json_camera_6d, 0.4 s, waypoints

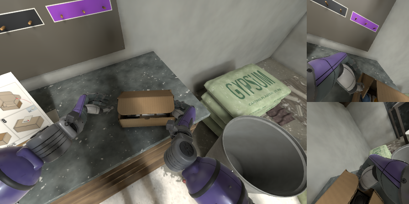R 81 7 546, -41 -44 80, 89 -36 26, 0, tips 17 36 124, 20 51 125, 4 51 125, -12 52 121. L -169 2 518, 68 -8 73, 58 67 -47, 30, tips 15 -24 124, 21 -69 126, 4 -68 126, -13 -68 122. Base. Head -2 54. Camera 558, 0 -58 -81
{"right": {"position": [0.081, 0.007, 0.546], "rotation": [-0.176, -0.823, -0.541, 0.894, -0.363, 0.262], "gripper": 0.000, "thumb": [0.017, 0.036, 0.124], "index": [0.020, 0.051, 0.125], "middle": [0.004, 0.051, 0.125], "ring": [-0.012, 0.052, 0.121]}, "left": {"position": [-0.169, 0.002, 0.518], "rotation": [0.451, -0.741, -0.497, 0.581, 0.666, -0.467], "gripper": 0.030, "thumb": [0.015, -0.024, 0.124], "index": [0.021, -0.069, 0.126], "middle": [0.004, -0.068, 0.126], "ring": [-0.013, -0.068, 0.122]}, "base": [0.000, 0.000, 0.000], "head": [-0.029, 0.947]}

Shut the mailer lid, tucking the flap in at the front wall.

{"right": {"position": [0.082, 0.007, 0.547], "rotation": [-0.178, -0.823, -0.539, 0.893, -0.365, 0.263], "gripper": 0.001, "thumb": [0.016, 0.049, 0.120], "index": [0.020, 0.041, 0.121], "middle": [0.004, 0.051, 0.124], "ring": [-0.012, 0.052, 0.121]}, "left": {"position": [-0.171, -0.025, 0.501], "rotation": [0.639, -0.598, -0.484, 0.334, 0.783, -0.525], "gripper": 0.037, "thumb": [0.015, -0.022, 0.124], "index": [0.021, -0.072, 0.126], "middle": [0.004, -0.073, 0.125], "ring": [-0.012, -0.073, 0.122]}, "base": [0.000, 0.000, 0.000], "head": [-0.029, 0.946]}
